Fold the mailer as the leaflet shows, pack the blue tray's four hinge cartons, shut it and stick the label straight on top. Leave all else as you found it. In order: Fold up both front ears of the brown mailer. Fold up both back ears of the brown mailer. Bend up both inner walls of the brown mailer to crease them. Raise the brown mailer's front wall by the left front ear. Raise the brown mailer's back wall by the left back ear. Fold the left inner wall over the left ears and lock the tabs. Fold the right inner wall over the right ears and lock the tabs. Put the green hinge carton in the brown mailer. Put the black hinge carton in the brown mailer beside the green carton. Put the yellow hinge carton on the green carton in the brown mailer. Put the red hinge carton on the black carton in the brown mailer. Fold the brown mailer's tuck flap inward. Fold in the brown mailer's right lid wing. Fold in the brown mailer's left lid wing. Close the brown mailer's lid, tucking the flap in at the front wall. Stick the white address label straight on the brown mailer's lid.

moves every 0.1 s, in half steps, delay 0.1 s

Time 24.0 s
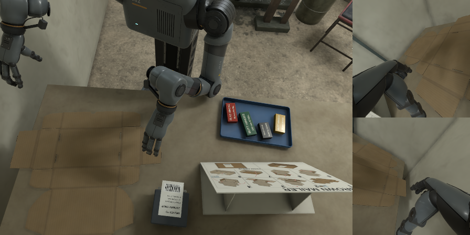C564 R383675374500600500461500408096t517487622i529606624m506607625r482607621e381626488 L494699325500600500539500592096t517513622i529394623m506393625r482393621e549714391

hold
L503482488496506505500
L507456472487514509500
L511442459483520512500
L512442452482524514500
L512438452482526514500
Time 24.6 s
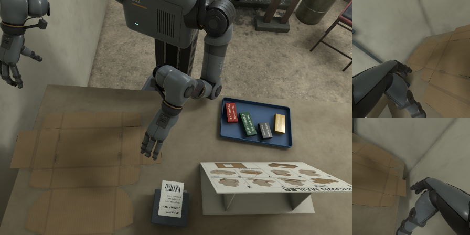C564 R383675374500600500461500408096t517487622i529606624m506607625r482607621e381626488 L496688317491599490551513585096t517513622i529394623m506393625r482393621e549712386

L513434455484526515500
L515424459485528513500
L516418461486528511500
L516412466486528511500
L518414471487528509500
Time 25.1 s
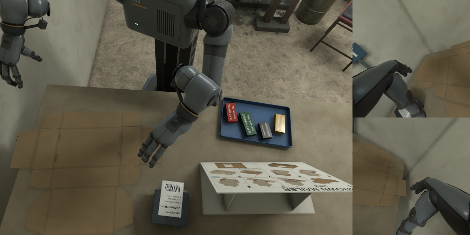C564 R383675374500600500461500408096t517487622i529606624m506607625r482607621e381626488 L499667306476595481569531566096t517513622i529394623m506393625r482393621e547705372

L518428480486528511500e517464455
L514452489487528514500e525478476
L510474494490520511500
hold
L500500500
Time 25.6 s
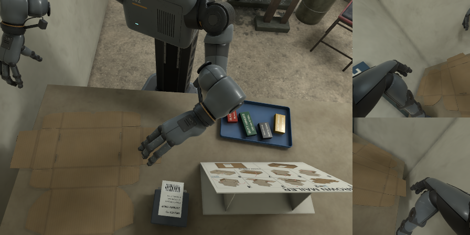C564 R383675374500600500461500408096t517487622i529606624m506607625r482607621e381626488 L502655303464591478577542547096t517513622i529394623m506393625r482393621e550699365

hold
hold
B496500506
B487500521
R502498501 B475499540
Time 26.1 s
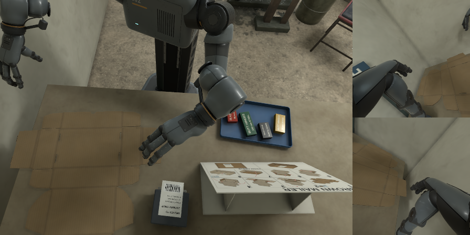C564 R385676373500600501463501407096t517487622i529606624m506607625r482607621e381626487 L505656305465591477576542549096t517513622i529394623m506393625r482393621e553699369

L508496506 B467498554
R509494504 B465498556
B470499547
R496502498 B481499529
R491506496
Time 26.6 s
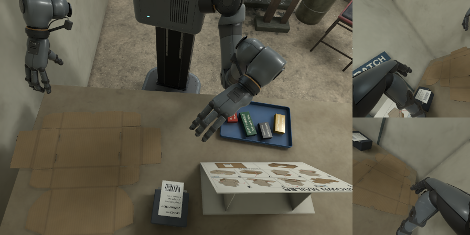C564 R407674369499600500479500402096t517487622i529606624m506607625r482607621e382625480 L537655323469590471566543561096t517513622i529394623m506393625r482393621e570699391

R493506497 L490502493
L495502493
hold
R503496504
hold
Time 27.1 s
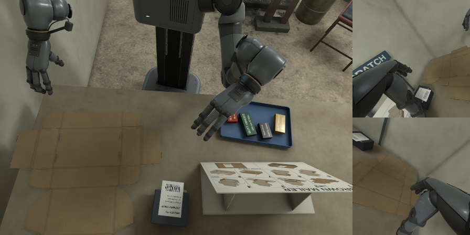C564 R406675369500600500480500402096t517487622i529606624m506607625r482607621e382626480 L536655323469591471566542562096t517513622i529394623m506393625r482393621e572699393

hold
hold
hold
hold
hold
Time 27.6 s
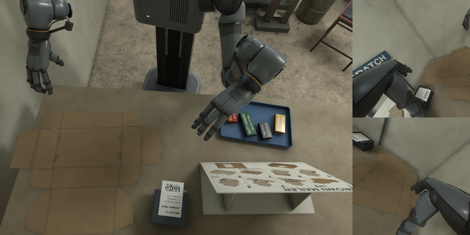C564 R406675369500600500480500402096t517487622i529606624m506607625r482607621e382626480 L536655323469591471566542562096t517513622i529394623m506393625r482393621e572699393

Rm500491501r500497501
Rm500466493r502477499
Rm500444472r505443481
Ri500499500m500449457r505439456
Rm500471461r503459450
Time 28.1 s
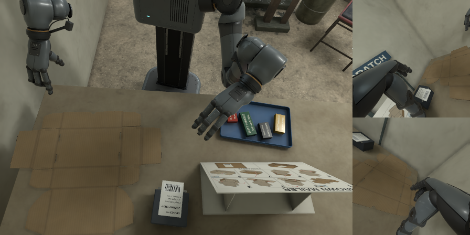C564 R406675369500600500480500402076t517487622i529606624m506553601r487553604e382626480 L537655323469591471566542562096t517513622i529394623m506393625r482393621e572699393

hold
Rm500497492
Rm500499495r500500494
hold
Rm500500497 Lm500510501r500504501
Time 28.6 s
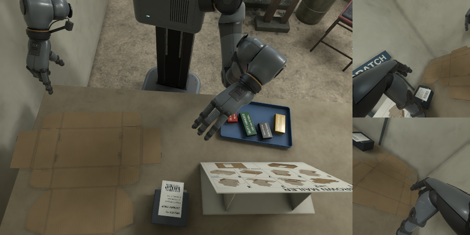C564 R406675369500600500480500402071t517487622i529605624m506544576r487540568e382626480 L537655323469591471566542562096t517513622i529394623m506393625r482393621e572699393

Lm500534493r502523499
Li500501500m500555472r505557482
Lm500551457r505560457
Lm500529461r503541451
hold
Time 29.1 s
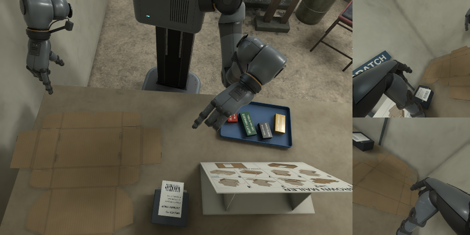C564 R406675369500600500480500402071t517487622i529605624m506544575r487540567e382626480 L537655323469591471566542562072t517513622i529395624m506454586r487458584e572699393

Lm500503492
Lm500501495r500501494
Lr500500495
hold
Re496512498
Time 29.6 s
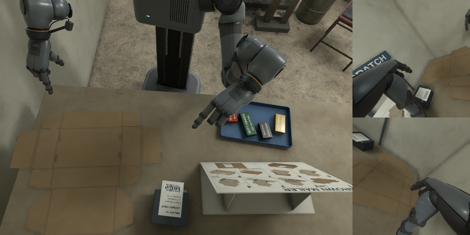C564 R406675369500600500480500402071t517487622i529605624m506544575r487540567e382626480 L537655323469591471566542562071t517513622i529395624m506456576r487460567e572699393

hold
Re496514498
R499500502500498500500t500503501i499492502 L496504503501500498500t500497501i499508502
R493496505496484498500t500508502i499487502e495534515 L471520515501500489500t500492502i499513502
R484494510493470497500t500512502i499484499e494558526 L445542527500500478500t500488502i499516499
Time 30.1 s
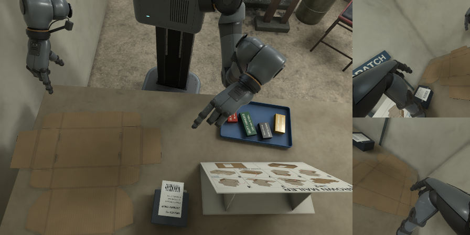C564 R406675369500600499484499401065t517490623i528598625m506544575r487540567e381631481 L535657324472592472568540562065t517510623i528402625m506456575r487460567e572700394

R473496516492464494500t500510501i499488496e496570531 L432556536498500477500t500490501i499512496
R465500517490464493500t500510498i499490490e501564529 L430562540496502480500t500490498i499510490
R463504513488464492500t500510493i500496493 L434568540496502485500t500490493i500504493
R462512510490462493500t500511488i500497493 L438570537498502490500t500489488i500503493
R461524503490462493500t500508495i500499500r500500499 L437570534499504493500t500492495i500502500m500500499
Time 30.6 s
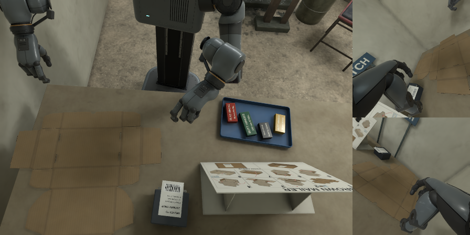C564 R397675373508599491518490402039t517508618i527583616m506544575r487540567e381647488 L517674333488594470574529561039t517492618i527417616m506456575r487460567e572707405

R459534494491462496500t500510500i499490497m500500498r500500497 L433568532501504494500t500490500i499510497m500500497r500499498
R460544481492462498500t500501497i500499498m500501500r500500499 L432568532503506495500t500499497i500501498m500500499r500499500
R466552470493462501500t500503498i500497499m500500499 L431566529505506498500t500497498i500503499
R469558458495462502500t501507497i500495500m500500497r500501498 L428564525509506500500t501493497i500505500m500500498r500500498
R471560450494462504500t500497500i500502500m500500501r500500501 L424560524512508499500t500503500i500498500m500500501r500501501
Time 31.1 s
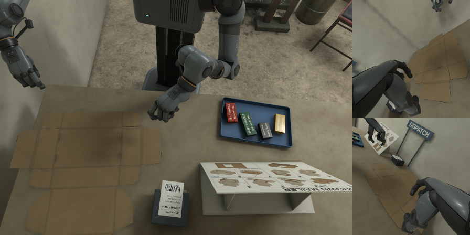C564 R387687367514598489550483415029t517515614i527577614m506544573r487540565e379651479 L499692341490596473578524558028t517485614i527423614m506456574r487459566e570712413

R470560441496462505500t500501499i500498498m500499500r500500499 L420556519516508499500t500499499i500501498m500500499r500500499
R475558437497462505500t500494498i501506499m500500502r500500502 L419552517520508501500t500506498i501494499m500500502r500500502e470498483
R480552431498462508500t500499499i500501500 L421556513521506501500r500500501e480492473
R484548428498462508500t500497498i501504500 L430556506521504499500
R483548430500464509500m500500501 L459536502512504499500
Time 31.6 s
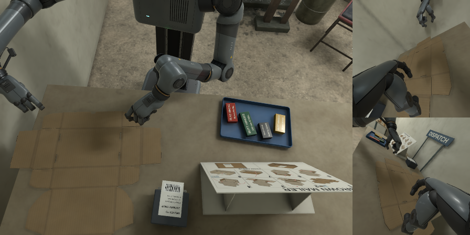C564 R380702350514599491577484438032t518513612i527579613m506544574r487541566e381664449 L478708346490599491581513557033t518488612i527420613m506456575r487460567e562711409

R484550437502466510500
R491530463501480507500
R497508488
hold
R496498505 L498498504
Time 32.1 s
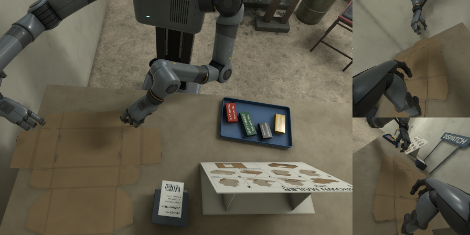C564 R378709341511599494587488452034t517512611i527581613m506544575r487541566e387665432 L476709346490599493582512556034t518488612i527419613m506456575r487460567e561711409

hold
hold
R501500498
R502498496
hold
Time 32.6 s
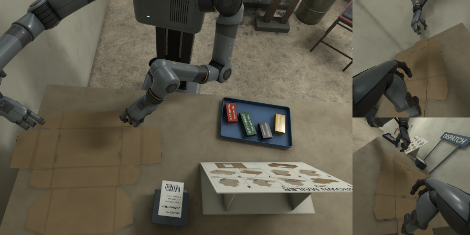C564 R378709341510599494586488451034t517512611i527581613m506544575r487541566e387665432 L476709346490599493582512556034t518488612i527419613m506456575r487460567e561711409

hold
hold
R507532512500498500500 L490530511
R516560523 L482558520500498500500e514508522
R514566518 L483564516e518508522
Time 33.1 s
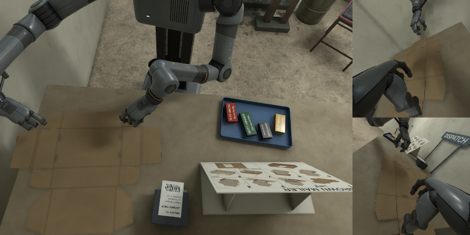C564 R379716343510599494587488452034t517512611i527581613m506544575r487541566e387668435 L474716348490599493582512557034t518488612i527419613m506456575r487460567e562712411

R505554507 L491556509
R504546502 L496546503
R502536501 L500534500
R502518501 L500518500
R499504502 L500506500
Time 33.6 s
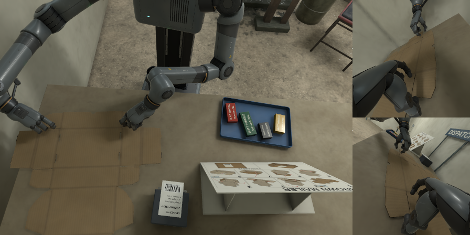C564 R380727344511599494587488452034t517512611i527581613m506544575r487541566e389672435 L472726349490599493581512557034t518488612i527419613m506456575r487460567e565713415

hold
R500500500
hold
hold
hold
R499498502
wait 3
R500504500 L500502500
R502510501 L500508500
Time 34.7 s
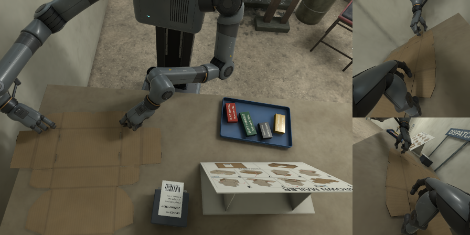C564 R380727345511599494587488452034t517512611i527581613m506544575r487541566e389672435 L472726349490599493581512557034t518488612i527419613m506456575r487460567e565713415

R502512501 L499512502
R500510500 L500510500
R501506498 L500506500
hold
R502502501 L502502501
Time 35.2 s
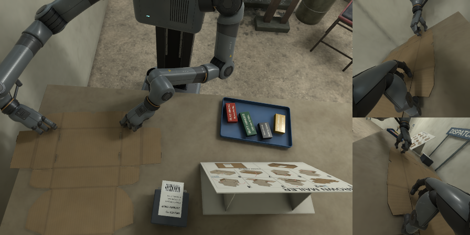C564 R380729344511599494587488452034t517512611i527581613m506544575r487541566e389673434 L472728349490599493581512557034t518488612i527419613m506456575r487460567e565713415

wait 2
Rt500499501 Lt499500500
hold
L500502500
R500504500
L498504499
Rt499499500 Lt500501500
hold
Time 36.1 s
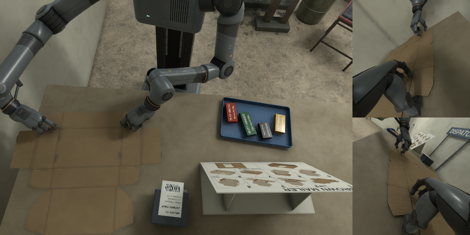C564 R380729345510599494587488452034t517512611i527581613m506544575r487541566e389673434 L472729349490599493581512557034t517488611i527419613m506456575r487460567e565713415

hold
R503502499t500498501
R507502499 L494502499
R509500500 L492500498502502501500t501500500
R513502502 L489500499
R513502502499500497500 L487500498
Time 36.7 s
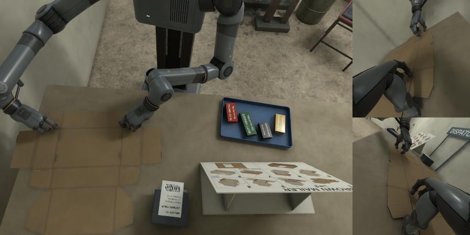C564 R382729345510599494587488452036t517510612i527581613m506544575r487541566e389674436 L471729349490599494582512556035t517489611i527419613m506456575r487460567e564713415

R515502501t500501500 L487500500
R516504499t502502499 L485502499t501499500
R496502498501500498500 L503502499t502498500
R495504497t505505499 L504502500t503496500
Rt504504499 Lt503497499
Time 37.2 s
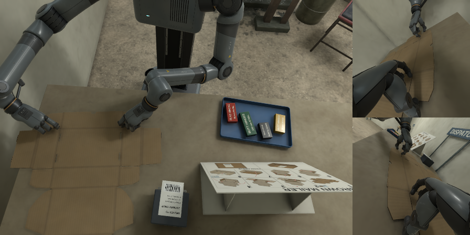C564 R382729345511599494587488452036t516510612i527581613m506544575r487541566e389674436 L471729349490599494582511556035t517489612i527419613m506456575r487460567e564713414

Rt503503499
hold
Lt502498500
L496500500499498502500
R507498499 L494498499t502497500
R509496500t503503499 L495498502496498503500
R513498502499502497500 L499498502
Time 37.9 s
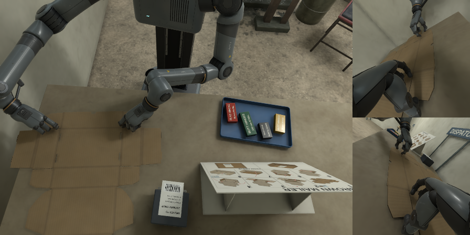C564 R382729345510599494587488452035t517511612i527581613m506544575r487541566e389674436 L471729349490599493581512557036t517490612i527419613m506456575r487460567e564713415

R519498507499504497500 L506498505499502502500t502496499
R526498515 L514498507
R533498523500506500500 L523500509501504503500t503495499
R540498528501508498500t504504499 L531500510499506502500t503495498
R546498533499510497500 L537500511500508500500
